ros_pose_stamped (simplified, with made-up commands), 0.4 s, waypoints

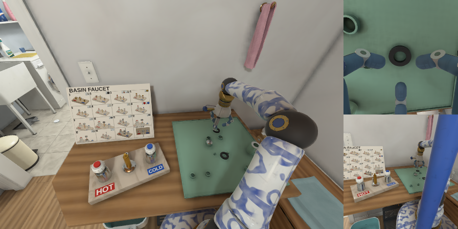R 533 -200 48, 0 0 -100, 73 -69 0, 47, tips 0 -32 132, 27 16 133, -27 16 132. Base. Camera 25 139 570, 77 -11 -62, -14 -99 0
pose: {position: {x: 0.5330, y: -0.2002, z: 0.0479}, orientation: {x: 0.918, y: 0.396, z: 0.001, w: 0.000}}
gripper: {position: 0.0466}
thumb: {thumb_x: 0.0000, thumb_y: -0.0318, thumb_z: 0.1324}
index: {index_x: 0.0268, index_y: 0.0156, index_z: 0.1325}
middle: {middle_x: -0.0269, middle_y: 0.0157, middle_z: 0.1323}
base: {forward: 0.0000, left: 0.0000, turn_left: 0.000}

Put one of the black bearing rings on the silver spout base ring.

pose: {position: {x: 0.5325, y: -0.1997, z: 0.0105}, orientation: {x: 0.900, y: 0.436, z: 0.000, w: 0.000}}
gripper: {position: 0.0465}
middle: {middle_x: -0.0269, middle_y: 0.0158, middle_z: 0.1322}
base: {forward: -0.0001, left: 0.0001, turn_left: 0.000}
